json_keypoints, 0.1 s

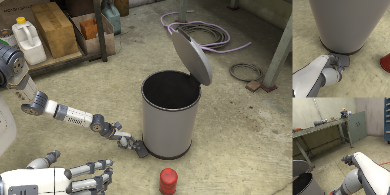R 426 -55 621, 12 82 -56, 99 -4 15, 96, tips 15 -12 123, 21 106 124, 4 106 125, -13 107 122, -28 104 102. L 353 335 41, 43 -46 -77, -35 -88 33, 0, tips 33 -78 95, 23 -111 121, 5 -40 64, -10 -38 59, -22 -37 55. Camera 623 -265 1038, -21 69 -69, 96 29 0
{"right": {"points": [411.7, -153.1, 688.4, 368.4, -52.6, 612.4, 483.0, -56.8, 630.1], "thumb": [14.9, -12.0, 123.1], "index": [21.1, 105.6, 124.2], "middle": [3.9, 106.3, 125.3], "ring": [-12.6, 106.7, 121.6], "little": [-28.1, 104.3, 102.2]}, "left": {"points": [301.4, 391.1, 134.2, 350.0, 326.7, 44.8, 357.0, 344.3, 38.2], "thumb": [33.0, -78.1, 94.7], "index": [23.4, -110.7, 120.8], "middle": [5.4, -39.8, 63.9], "ring": [-10.0, -37.8, 59.1], "little": [-22.0, -37.5, 54.7]}}

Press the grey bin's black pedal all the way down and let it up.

{"right": {"points": [412.0, -152.8, 688.2, 368.6, -52.4, 612.2, 483.2, -56.6, 629.7]}, "left": {"points": [300.4, 389.1, 126.0, 346.8, 322.4, 37.1, 353.7, 339.8, 30.0], "thumb": [33.0, -78.7, 94.3], "index": [22.4, -105.7, 122.8], "middle": [5.4, -40.1, 64.5], "ring": [-10.0, -37.1, 59.9], "little": [-21.1, -37.0, 55.2]}}
